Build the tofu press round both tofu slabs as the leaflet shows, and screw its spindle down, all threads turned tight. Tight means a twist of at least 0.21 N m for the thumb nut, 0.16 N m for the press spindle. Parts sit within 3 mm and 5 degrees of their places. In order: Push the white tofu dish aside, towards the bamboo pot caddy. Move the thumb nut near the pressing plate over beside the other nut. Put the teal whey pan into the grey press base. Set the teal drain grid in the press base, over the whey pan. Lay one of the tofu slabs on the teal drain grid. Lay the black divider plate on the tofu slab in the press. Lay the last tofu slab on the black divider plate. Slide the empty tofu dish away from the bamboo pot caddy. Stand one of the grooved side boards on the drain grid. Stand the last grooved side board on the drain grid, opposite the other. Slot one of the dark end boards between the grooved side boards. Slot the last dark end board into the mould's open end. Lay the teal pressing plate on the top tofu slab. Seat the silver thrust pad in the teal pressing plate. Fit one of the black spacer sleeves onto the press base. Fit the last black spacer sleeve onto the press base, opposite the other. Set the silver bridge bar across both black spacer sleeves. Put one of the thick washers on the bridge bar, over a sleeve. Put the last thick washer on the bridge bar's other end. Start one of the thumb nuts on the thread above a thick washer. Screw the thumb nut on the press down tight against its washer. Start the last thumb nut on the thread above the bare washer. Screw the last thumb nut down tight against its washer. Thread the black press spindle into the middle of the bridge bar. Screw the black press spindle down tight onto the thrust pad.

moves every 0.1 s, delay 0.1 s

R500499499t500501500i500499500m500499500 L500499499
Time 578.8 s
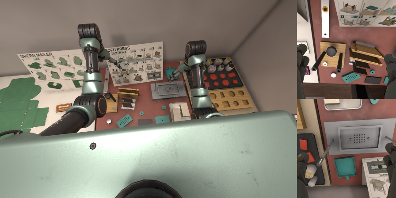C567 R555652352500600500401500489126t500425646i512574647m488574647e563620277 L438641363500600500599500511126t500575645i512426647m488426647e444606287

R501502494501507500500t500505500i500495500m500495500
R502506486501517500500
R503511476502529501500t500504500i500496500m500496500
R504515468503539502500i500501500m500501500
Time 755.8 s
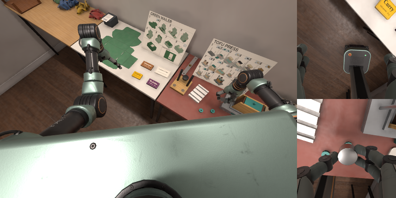C567 R631669322503600491592494462025t500479645i512521646m488521646e629586251 L438641363500600500599500511126t500575645i512426647m488426647e443605287

R555482483495504497500
R555483487497506497500
R556484491500509497500
R559487494504514497500
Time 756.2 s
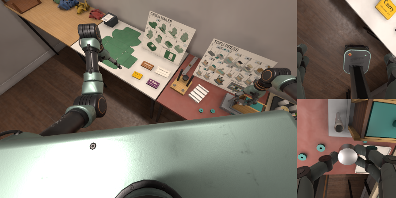C567 R656663317505599486588489453025t500479645i512521646m488521646e635573254 L438641363500600500599500511126t500575645i512426647m488426647e443605287

R557492496507518497500
R543498496508520498500
R526503496507520500500
R512504497505515501500
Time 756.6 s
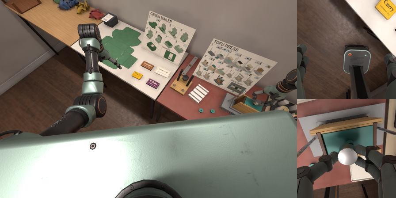C567 R675662316504600495570494429025t500479645i512521646m488521646e634573256 L438641363500600500599500511126t500575645i512426647m488426647e443605287

R501503499502508500500
hold
hold
hold
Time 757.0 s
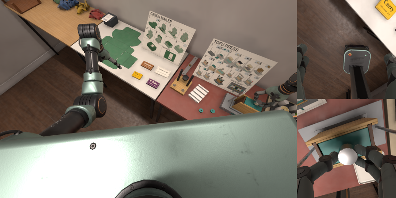C567 R676663316503600496565495424025t500479645i512521646m488521646e634574256 L438641363500600500599500511126t500575645i512426647m488426647e443605287

hold
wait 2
R498497498501500501500
Rt500514495i500487495m500488496
R498497498500500500500
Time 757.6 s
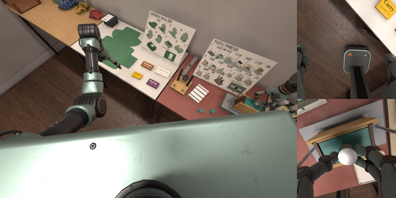C567 R676663316502600497565496424025t500479645i512521646m488521646e634574256 L438641363500600500599500511126t500575645i512426647m488426647e443605287

hold
hold
hold
R499498498500500501500
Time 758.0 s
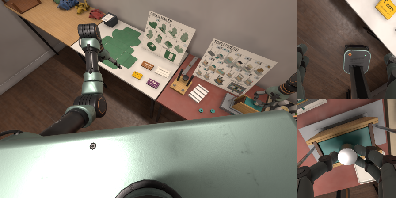C567 R676663316502600497565496424025t500479645i512520646m488520646e634574256 L438641363500600500599500511126t500575645i512426647m488426647e443605287

R500498498500500503500
R500500499501500504500
R499501499501500504500
R499501498500500503500
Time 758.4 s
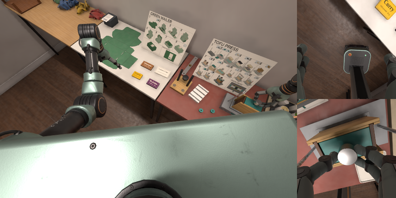C567 R676664316497600497565500424025t500479645i512520646m488520646e633577258 L438641363500600500599500511126t500575645i512426647m488426647e443605287

R498502498
R498503498
R499503498
R498503499
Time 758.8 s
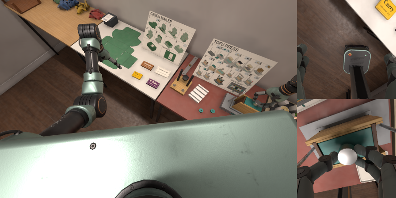C567 R676666316496600497565501424025t500479645i512520646m488520646e631579259 L438641363500600500599500511126t500575645i512426647m488426647e443605287

R498503499
R498503499
R498503499
R498502499
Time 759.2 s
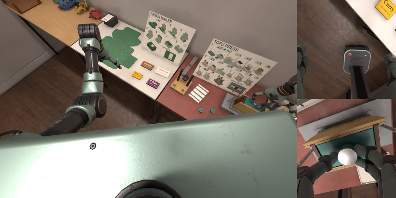C567 R676668316496600497565500424025t500479645i512520646m488520646e630581260 L438641363500600500599500511126t500575645i512426647m488426647e443605287

hold
hold
R499499498t500511496i500491497m500491497
Rt500504499i500497499m500497499
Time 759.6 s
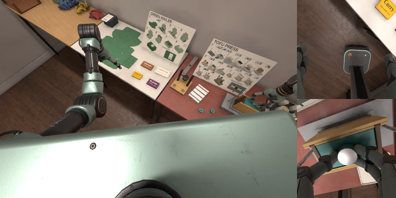C567 R676669316496600497565501424025t500479645i512520646m488521646e630582261 L438641363500600500599500511126t500575645i512426647m488426647e443605287

Rt500499500i500501500m500501500
Rt500498500i500502500m500502500
Rt500497500i500503500m500503500
Rt500497500i500503500m500503500
hold
Rt500498500i500502500m500502500
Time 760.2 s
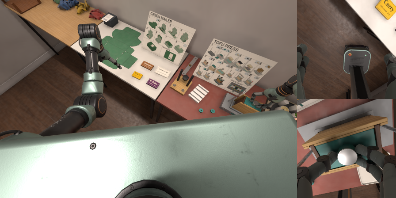C567 R676669316496600497565501424034t500474645i512525646m488525646e630582261 L438641363500600500599500511126t500575645i512426647m488426647e443605287

Rt500498500i500502500m500502500
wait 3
R499497499
R499491499
R499486499
R499484498
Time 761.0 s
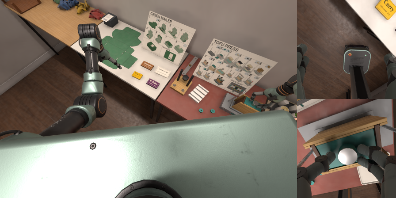C567 R676667316496600497565500424037t500472645i512526646m488526646e631579259 L438641363500600500599500511126t500575645i512426647m488426647e443605287

R499485498
R498490498
hold
hold
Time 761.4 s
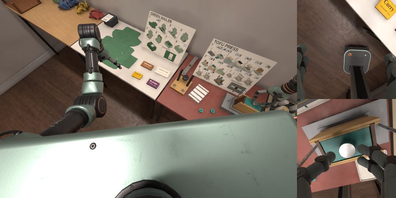C567 R676662316496600497565500424037t500472645i512526646m488526646e633576258 L438641363500600500599500511126t500575645i512426647m488426647e443605287

hold
R489490500497493501500t500501500
R478481501494485502500t500506498i500496499m500496499
R463479503493480505500t500501500i500499500m500499500
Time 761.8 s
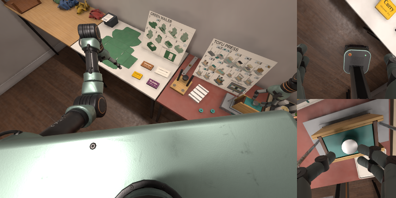C567 R671659317495600492573498432035t500474645i512526646m488526646e634573258 L438641363500600500599500511126t500575645i512426647m488426647e443605287

R450482505493478509500t500506498i500495499m500495499
R445486508494477511500t500500501i500498501m500499501
R445491511496478511500t500503500i500497500m500497500
R445495515499478511500t500499502i500500501m500500501
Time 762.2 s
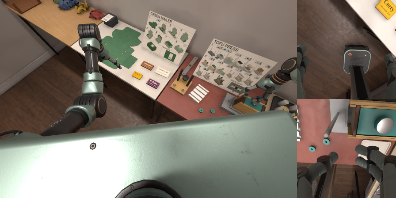C567 R649653321486597480591505460029t500477645i512523646m488523646e633576259 L438641363500600500599500511126t500575645i512426647m488426647e443605287

R446497518501477510500t500504499i500497499m500496499
R447498522503477508500t500499501i500501501m500501501
R449499525505477507500i500501500m500501500
R451500528507478506500
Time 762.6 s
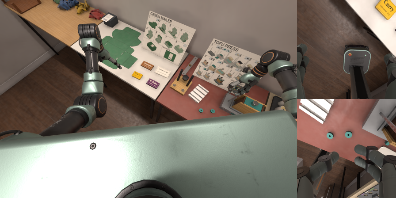C567 R626653331481596478598518494028t500477645i512522647m488522646e625589265 L438641363500600500599500511126t500575645i512426647m488426647e443605287

R452501531509478505500
R454502532509479504500t500499500
R455502533509480503500
R456502534509481502500
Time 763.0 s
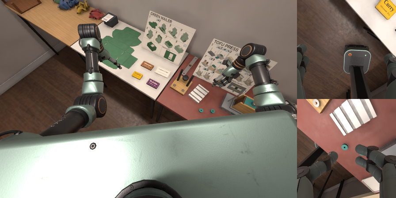C567 R606654346481597485593523528030t500476646i512523646m488523646e611601275 L438641363500600500599500511126t500575645i512426647m488426647e444605287

R455503535509481502500
R455504534509481501500
R454503535510481499500
R454503534510481498500
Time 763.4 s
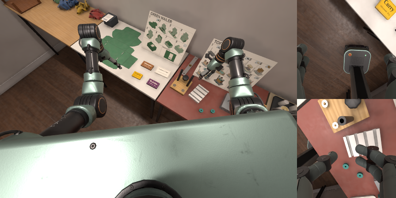C567 R587656361483598492581518556030t500476646i512523646m488523646e593607286 L438641363500600500599500511126t500575645i512426647m488426647e444606287

R455502533509480497500
R454503534509477495500
R456503532508475493500
R467503522505476492500
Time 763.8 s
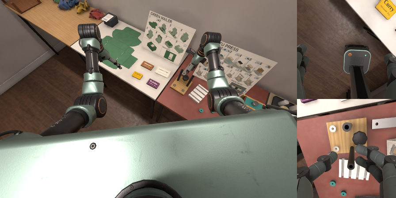C567 R568658377491600500557505582030t500476646i512523646m488523646e573607297 L438641363500600500599500511126t500575645i512426647m488426647e444606287

R480502512502479492500
R493502504500487494500
R499500500500493497500
R501500498500497499500
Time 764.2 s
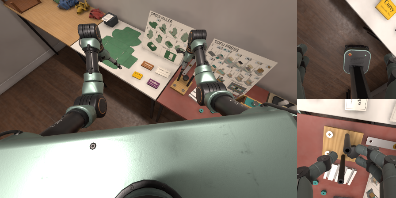C567 R564659380500600500538500592030t500476646i512523646m488523646e566605300 L438641363500600500599500511126t500575645i512426647m488426647e444606287

hold
hold
hold
hold
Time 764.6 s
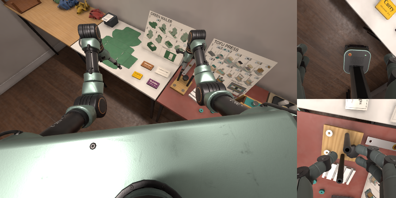C567 R563659380500600500537500593030t500476646i512523646m488523646e566605300 L438641363500600500599500511126t500575645i512426647m488426647e444606287

hold
R501499498
hold
hold
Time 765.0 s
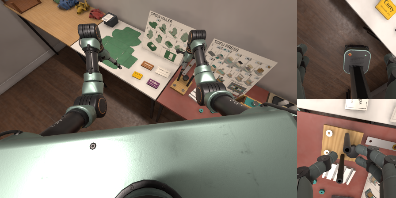C567 R564660380500600500538500593030t500476646i512523646m488523646e566605300 L438641363500600500599500511126t500575645i512426647m488426647e444606287

R500499499
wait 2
R500504498
R500511498
R500517497
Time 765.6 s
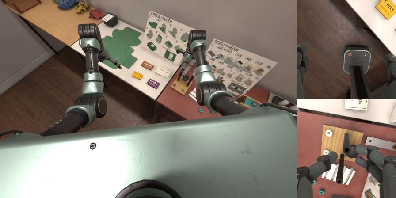C567 R564661380500600500538500593030t500476646i512523646m488523646e566605300 L438641363500600500599500511126t500575645i512426647m488426647e444606287

R500520498
R500522498
R500521499
R500515499
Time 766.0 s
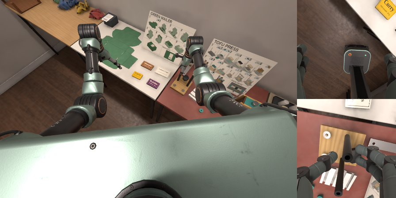C567 R564671380500600499538501593030t500476646i512523646m488523646e565605301 L438641363500600500599500511126t500575645i512426647m488426647e444606287

R500509499
R500504498
hold
hold
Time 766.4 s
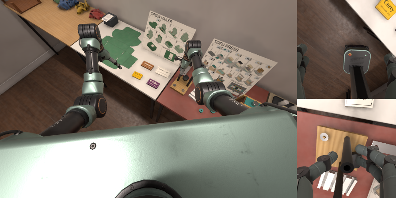C567 R564675380500600500537500593030t500476646i512523646m488523646e565605301 L438641363500600500599500511126t500575645i512426647m488426647e444606287

hold
Rt500505500i500496500m500496500
R499499499
Rt500505500i500496500m500496500
Rt500505500i500496500m500496500
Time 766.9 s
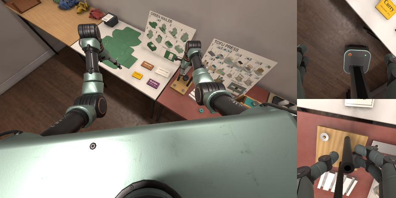C567 R564675380500600500538500593024t500480646i512520646m488520646e565605301 L438641363500600500599500511126t500575645i512426647m488426647e444606287

Rt500505500i500496500m500496500
Rt500505500i500496500m500496500
Rt500505500i500496500m500496500
Rt500505500i500496500m500496500
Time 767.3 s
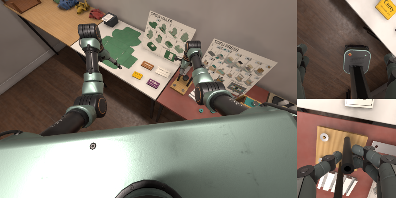C567 R564675380500600500538500593014t500485646i512516646m488516646e565605301 L438641363500600500599500511126t500575645i512426647m488426647e444606287

Rt500505500i500496500m500496500
Rt500501500i500495500m500495500
Rt500504498i500498499m500498499
Rt500510495i500494497m500494497
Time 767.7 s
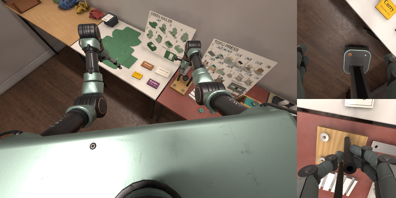C567 R564675380500600500538500593009t500487646i512513647m488513647e565605301 L438641363500600500599500511126t500575645i512426647m488426647e444606287

Rt500517492i500490495m500490495
Rt500516492i500489495m500489495
Rm500489496
Ri500489496
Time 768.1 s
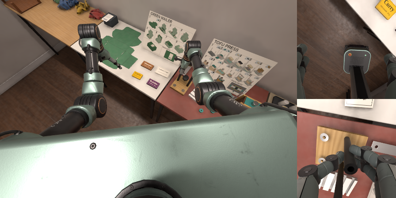C567 R564675380500600500538500593006t500490645i512513646m488513646e565605301 L438641363500600500599500511126t500575645i512426647m488426647e444606287

hold
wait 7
R500491498
R500483499
R500475499
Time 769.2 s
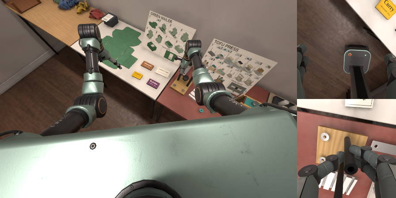C567 R564671380500600500538500593006t500490645i512513646m488513646e565605300 L438641363500600500599500511126t500575645i512426647m488426647e444606287

R503471498501500500500
R515465496502499500500
R529464494503497501500t500513494i500488495m500488495
R542468491503497501500
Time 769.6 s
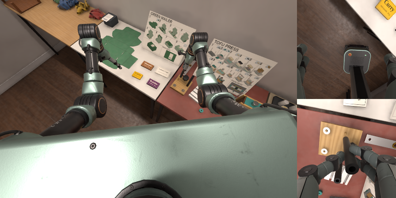C567 R571657379500600503536497593006t500490645i512513646m488513646e572607298 L438641363500600500599500511126t500575645i512426647m488426647e444606287

R548475488502498500500
R549475485501498500500
R545474481500498500500
R541471478500497500500
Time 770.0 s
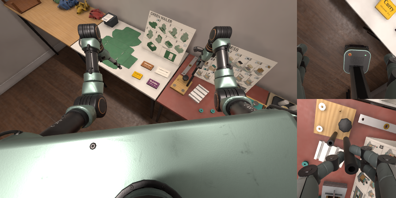C567 R590647373499600505533495594006t500490645i512513646m488513646e588605292 L438641363500600500599500511126t500575645i512426647m488426647e444606287

R537470477499496500500
R531473480498497501500
R521480485498498501500
R510490492499499501500
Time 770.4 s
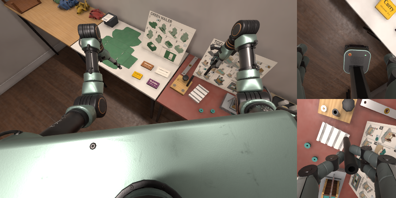C567 R604636366498600504528497596006t500490645i512513646m488513646e603600287 L438641363500600500599500511126t500575645i512426647m488426647e444606287

R502496497
hold
hold
hold
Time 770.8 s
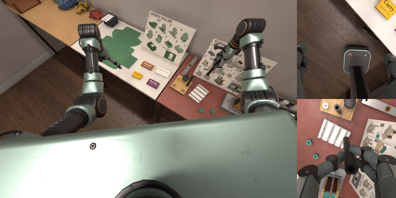C567 R605635365497600503528498596006t500490645i512513646m488513646e604599286 L438641363500600500599500511126t500575645i512426647m488426647e444605287

hold
B500498495
B498492481
B496484464
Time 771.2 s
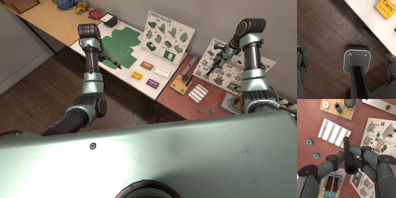C567 R605635365498600503528497596006t500490645i512513646m488513646e606599286 L439641363500600500599500511126t500575645i512426647m488426647e445606287

B494478451
B494476447
B495478451
B496485466
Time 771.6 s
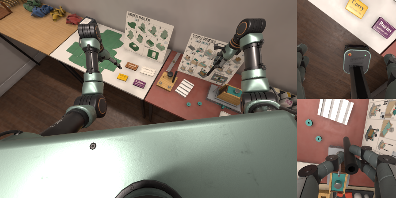C567 R604636365497600503528498596006t500490645i512513646m488513646e603599286 L438640363500600500599500511126t500575645i512426647m488426647e442606287

B498494485
hold
hold
hold
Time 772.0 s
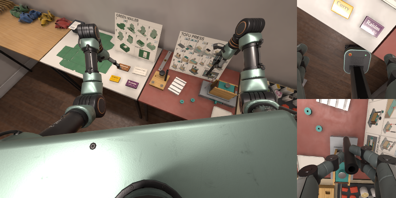C567 R604635365498600503528497596006t500490645i512513646m488513646e604600287 L437641363500600500599500511126t500575645i512426647m488426647e444606287

hold
hold
hold
hold
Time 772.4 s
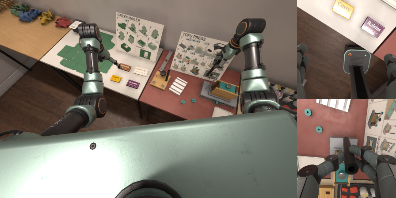C567 R605636365497600503528498596006t500490645i512513646m488513646e603599286 L438640363500600500599500511126t500575645i512426647m488426647e443606287

hold
hold
R504492496501498499500 L498500499
R513486493503495498500
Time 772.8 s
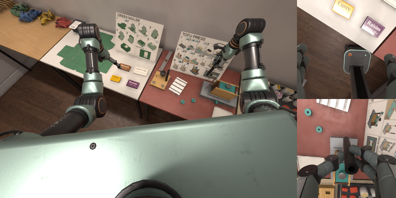C567 R606634365498600504527497596006t500490645i512513646m488513646e606599286 L438641363500600500599500511126t500575645i512426647m488426647e444606287

R520478490503493498500
R521475488502493499500
R518481487500494500500
R512492487498496499500
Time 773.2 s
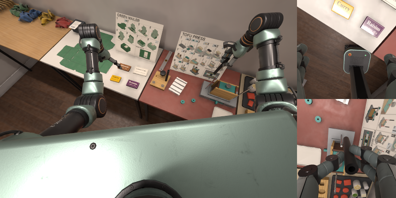C567 R614626361499600507517494598006t500490645i512513646m488513646e614593281 L438641363500600500599500511126t500575645i512426647m488426647e443606287

R505499490498497499500
R501501494499498499500
R500501497 L499499499
hold
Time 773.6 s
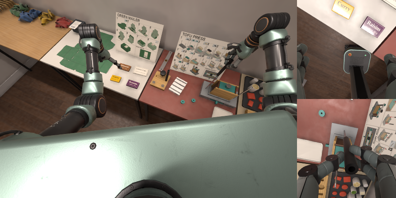C567 R616626358501600505514495599006t500490645i512513646m488513646e617592279 L438641363500600500599500511126t500575645i512426647m488426647e444606287

hold
hold
hold
hold
R499499498501500500500
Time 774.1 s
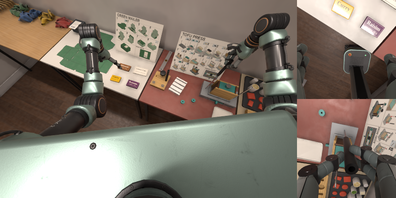C567 R616627358501600505514495599006t500490645i512513646m488513646e617592279 L438641363500600500599500511126t500575645i512426647m488426647e444606287

R500500496502500499500
R500502495
R500503496
R500503498
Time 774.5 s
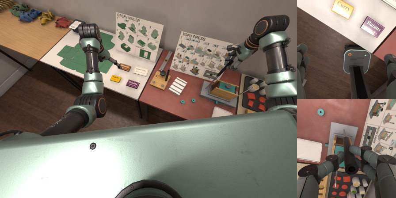C567 R616628357501600506514494599006t500490645i512513646m488513646e618591277 L438641363500600500599500511126t500575645i512426647m488426647e444606287

R499503499
R498504499
R499504498
R499504498
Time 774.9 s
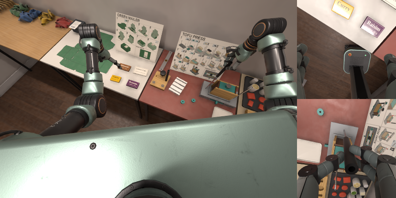C567 R616630357501600506514494599006t500490645i512513646m488513646e618592276 L438641363500600500599500511126t500575645i512426647m488426647e444606287

R499503498t500512495m500487495
R499503498
R499504498
R499504499
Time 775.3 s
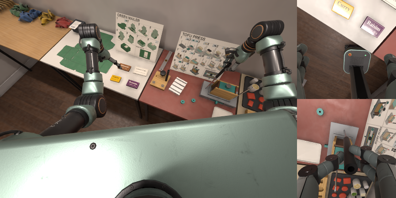C567 R616632357501600506514494599006t500489645i512512646m488512646e617593276 L438641363500600500599500511126t500575645i512426647m488426647e444606287

R499504499
R499503498
R499504498
hold
